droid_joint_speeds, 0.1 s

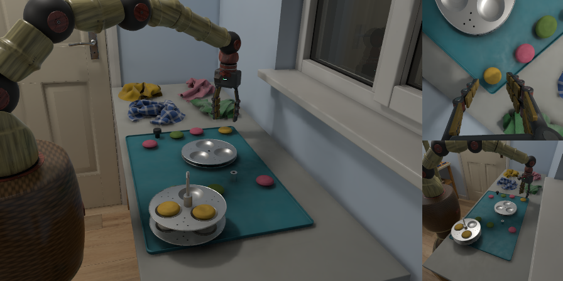R joints -14 47 30 37 0 66 -23, 799 187 83, -1 0 -100, -59 81 0, 66. Torso joints 184. Base. Camera 94 -964 617, 44 79 -43, 88 -48 3

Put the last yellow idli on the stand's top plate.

[0.00, 0.02, -0.01, -0.01, 0.00, 0.00, 0.00, 0.50, 0.000, 0.000, 0.000, 0.00]
